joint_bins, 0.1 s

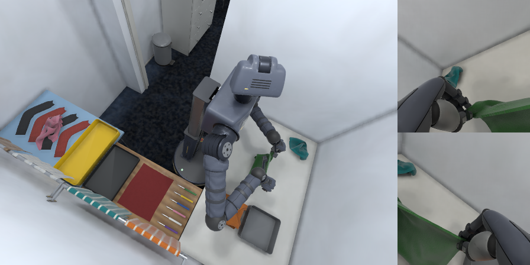R joints 43 48 -77 127 15 -71 75, 435 -113 1018, 4 9 -99, 99 15 5, 0, tips 15 43 124, 22 51 126, 3 49 126, -13 47 121, -28 49 109. L joints 8 15 -41 122 -18 -103 62, 421 116 1002, 0 0 -100, -90 -43 0, 0, tips 17 -37 124, 22 -53 126, 4 -48 126, -13 -47 122, -28 -49 110. Torso joints 889. Base. Camera 48 -497 2085, -10 38 -92, 85 51 12

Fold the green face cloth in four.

128 125 128 120 129 133 126 0 128 128 128 128 128 128 128 128 128 128 128 128 128 128 128 130 127 130 121 130 134 128 0 128 128 128 128 128 128 128 128 128 128 128 128 128 128 128 128 128 128 128
